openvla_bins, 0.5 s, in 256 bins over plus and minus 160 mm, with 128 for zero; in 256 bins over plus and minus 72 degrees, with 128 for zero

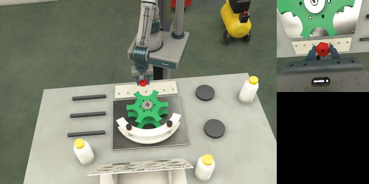R 27 -52 1458, 6 61 79, -100 9 1, 46. Base. Camera 1259, -7 -61 -79

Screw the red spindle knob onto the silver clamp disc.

138 179 57 127 112 106 84 128 128 128
